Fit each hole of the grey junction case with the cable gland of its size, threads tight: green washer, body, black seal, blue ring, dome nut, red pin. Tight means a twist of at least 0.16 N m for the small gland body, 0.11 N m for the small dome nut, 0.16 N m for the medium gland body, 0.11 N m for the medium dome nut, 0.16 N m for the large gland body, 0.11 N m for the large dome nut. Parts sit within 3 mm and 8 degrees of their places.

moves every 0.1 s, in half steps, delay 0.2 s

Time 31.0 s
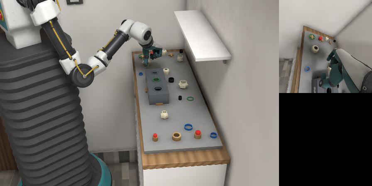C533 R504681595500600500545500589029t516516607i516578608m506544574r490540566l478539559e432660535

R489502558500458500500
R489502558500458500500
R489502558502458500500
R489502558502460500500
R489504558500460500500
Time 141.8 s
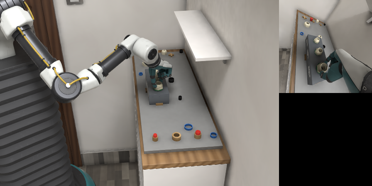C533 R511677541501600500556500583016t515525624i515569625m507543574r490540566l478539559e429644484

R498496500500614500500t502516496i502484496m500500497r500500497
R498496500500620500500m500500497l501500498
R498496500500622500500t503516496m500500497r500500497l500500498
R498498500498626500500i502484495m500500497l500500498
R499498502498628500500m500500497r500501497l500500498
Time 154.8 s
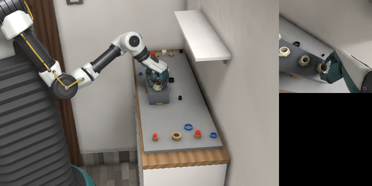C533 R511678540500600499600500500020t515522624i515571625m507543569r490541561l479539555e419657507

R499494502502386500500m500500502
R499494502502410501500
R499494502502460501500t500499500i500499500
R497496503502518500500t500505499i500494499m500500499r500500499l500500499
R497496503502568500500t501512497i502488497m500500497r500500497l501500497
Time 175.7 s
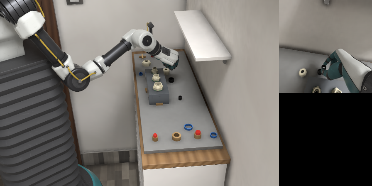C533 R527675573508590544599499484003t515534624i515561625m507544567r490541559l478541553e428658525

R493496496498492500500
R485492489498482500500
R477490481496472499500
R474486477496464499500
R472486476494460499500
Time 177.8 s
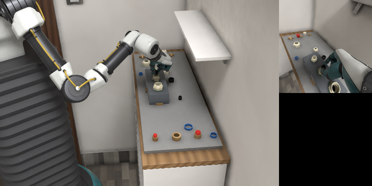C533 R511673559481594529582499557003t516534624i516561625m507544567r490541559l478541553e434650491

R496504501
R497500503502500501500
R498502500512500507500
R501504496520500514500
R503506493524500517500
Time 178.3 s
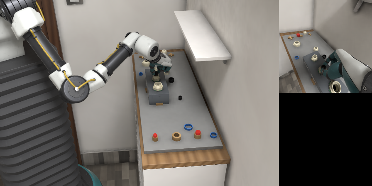C533 R510674559480593530582499557003t516534624i516561625m507544567r490541559l478541553e434651490

R503504493522500515500
R501504498
R500504500t499504499
hold
Ri500496499
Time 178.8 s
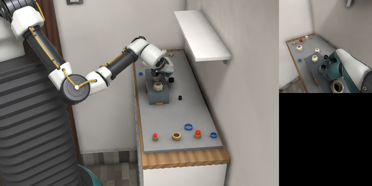C533 R511676558470585544582499557003t516534624i516561625m507544567r490541559l478541553e436646484

hold
Ri500495499
Rt501504499i501496499
Rt500502500i500498500
Rt500499500i500501500
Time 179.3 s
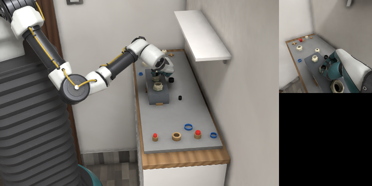C533 R511676558471585544582499557003t515534624i515561625m507544567r490541559l478541553e436646484

Rt500497500i500503500
Rt500495500i500505500
Rt500492500i500508500m500500502r500500502l500500502
Ri499508500m500500505r500498503
Rt499497500i499503500r500498503
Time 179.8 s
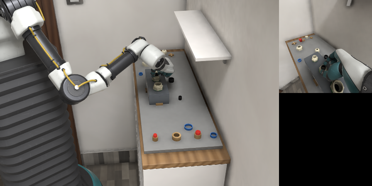C533 R511676558470585543582499557010t515529624i516565626m507544567r490541559l478541553e436646484

Rt500499500m499500505r500499503l500500502
Rm499500502
R499494502i500499500m500500502r500500502
R499484502r500501502l501498503
R498472500
R498466500
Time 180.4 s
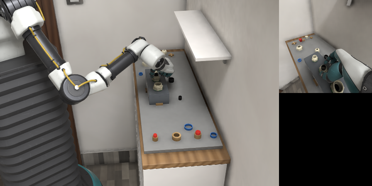C533 R511676558470585543582499557017t515524624i515570626m506543573r490540564l478541557e436647484

R496468501
R497478503
hold
hold
R498498500
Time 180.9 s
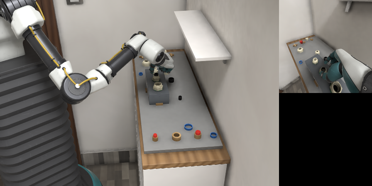C533 R511670558471585543582499557017t515524624i515569626m507543574r490540566l479539559e437644482

hold
Ri500501500
Rt500494501i500508501
Rt499481502i499521502
Rt500470500i500527500
Rt500471497i501526496
Ri501515496
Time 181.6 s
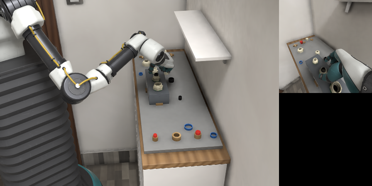C533 R511670558470585543582499557038t515512626i514586628m507543574r490540566l479539559e437644482

hold
hold
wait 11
R501496498498498499500t500508502i500496501
R507496494495498497500t500516501i500488501
R514496491492496494500t500516497i500489500
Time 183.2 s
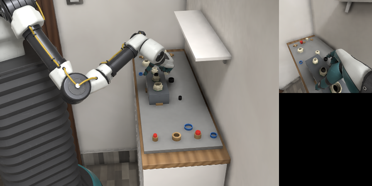C533 R511670558470585543582499557069t515488623i515603625m507543574r490540566l479539559e437644482

R516496488490494492500t500511494i500493498
R521496485488492491500t501510487i500492488
R523496482486492491500t501510486i501489482
R525498482485492489500t501512489i501490485
R524500480485490487500t501512494i501490493
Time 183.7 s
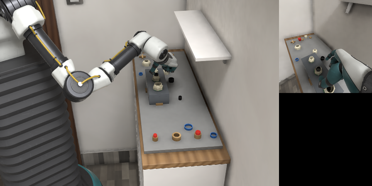C533 R515670554473590535579499561037t516511615i515583619m507543574r490540566l479539559e439644484

R526504480485490487500t501507498i501489499
R526506478485490487500i500495500
R526510480487492487500i501495500
R524512480487490487500
R524518480487490487500t500502500
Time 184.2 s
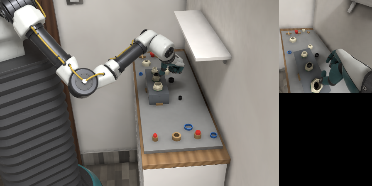C533 R522672549480596522574500567018t517524606i517569608m507543574r490540566l479539559e443643488

R524520480486490485500t500503500i500499500
R524528478486492485500t499500500i500499500
R524530478486492485500t500502499i500496499m500500498r500500498l500500499
R524534480487492487500t500500499i500499499m499500500r499500500l500501500
R523532482487492487500t500503499i500498499m500500499r500500499l500501499
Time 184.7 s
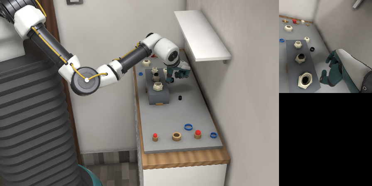C533 R529678543490599510569499573014t517525607i518566608m507543574r490540566l479539559e444643491

R519532483489492488500t500501501i499502501m500500502r500500501l500500501
R515532486491494490500m500500501
R510528490494496493500i500502501
R503524495497498495500
R500518498
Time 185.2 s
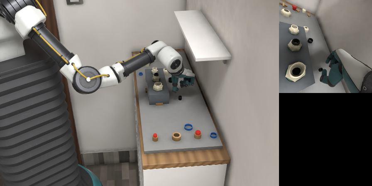C533 R534687538499600501564500577012t517528607i517566608m506543574r490540566l479539560e445644495

R498514500
R498506500
hold
hold
R498508500
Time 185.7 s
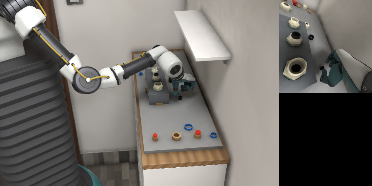C533 R535691538501600500563500577012t517528607i518566608m506543574r490540566l479539560e444645497

R498520500
R496524501
R498518500
R496510501
hold
hold
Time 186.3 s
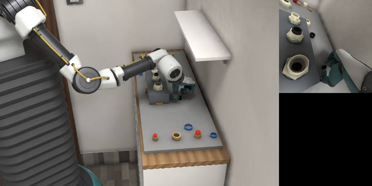C533 R535695538501600500563500577012t517528607i518566608m506543574r490540566l479539560e444646498

Rt500505500i500495500
R498496500
Ri501494500
Ri501494500
Rt501501500i501494500
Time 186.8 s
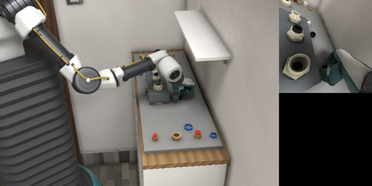C533 R535696538501600500563500577006t517532607i518562608m506543574r490540566l479539560e444646498

Ri500499499
Rt500500498i500498498m500500499l500500499
Rt500501498i500498498m500500497r500500497l500500497
R498492500t500502498i500496499l501500497
R496474501t500503499m500500497r500500497
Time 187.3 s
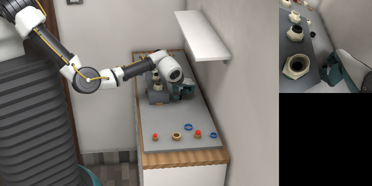C533 R535696538501600500563500577003t518532606i518558608m506543573r490540566l479539559e444646498

R493452506m500500497r500500497l501501498
R486430518503504503500m500500497l500500498
R477418532505506505500m500500497r500501498l500501498
R461422554508512508500i501496498m500501498r500501498
R449440571509514512500
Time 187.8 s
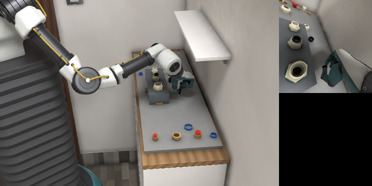C533 R534687540500600501565499576002t518534606i518557608m506543568r490540561l479540555e444645496

R441462583511518514500
R442474587513518513500
R441482590515518513500
R440482588515518513500
R444486579513518511500
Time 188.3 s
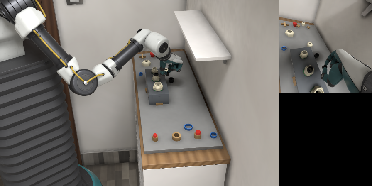C533 R521676558491599511574499567002t518534606i519557608m506544567r491541559l479540554e440650502

R452492567510514510500
R466502547508510506500
R478510530505506505500
R489508515
hold
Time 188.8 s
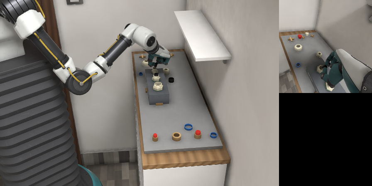C533 R510675574485597521582500557002t518534606i519557608m506544567r491541559l479540554e432656515

hold
hold
R496500501
R496504501
R498506500
R500504498
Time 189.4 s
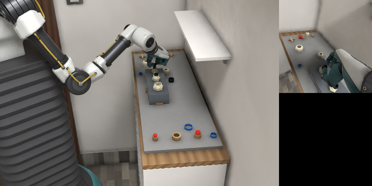C533 R510676576485596522582500557002t518534606i519557608m506544567r491541559l479540554e430657517

R500502498494500493500
R498500500482500486500
R494500508471500480500
R492500510466500477500
R492504508471500482500
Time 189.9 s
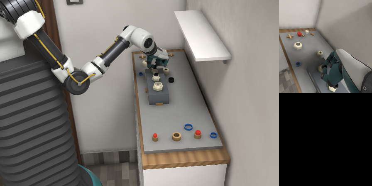C533 R510678575490598516582499557002t518534606i519557608m506544567r491541559l479540554e429658519

R495506503483500490500
R498508500
R498506499
R498502500
R496500501
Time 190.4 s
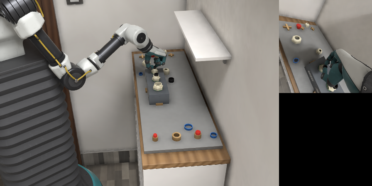C533 R510680576500600500582500557002t518534606i519557608m506544567r491541559l479540554e423659530

hold
R496496501t499500500l500500499
hold
hold
R498498500
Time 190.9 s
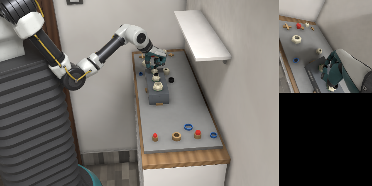C533 R510680576500600500582500557002t517534606i519557608m506544567r491541559l479540554e423659530

hold
hold
Ri500498499
Ri500499500
Rt500498500i500502500
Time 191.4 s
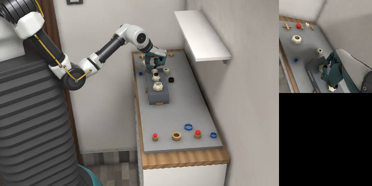C533 R510680576500600500582500557002t517533606i519557608m506544567r490541559l479540553e423659530

Rt500495501i500504500
Rt500494501i500505500
R498496500t500497500
Rt500501500i499504500m500500502r500500502l500500502
Rm500499505r500499504l500498503
